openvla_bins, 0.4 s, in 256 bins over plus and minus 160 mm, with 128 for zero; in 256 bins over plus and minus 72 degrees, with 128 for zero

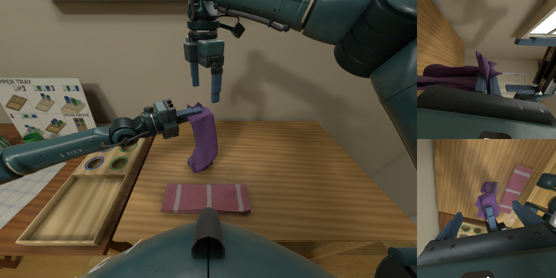R -11 -143 400, 0 73 68, 48 60 -64, 110. L -35 -84 437, 88 -32 36, 10 -60 -79, 4. Base. Head 0 43. Camera 596, 0 -73 -68

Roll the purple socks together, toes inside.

128 128 128 128 128 128 255 128 128 127 63 151 102 0 128 128 128 128 128
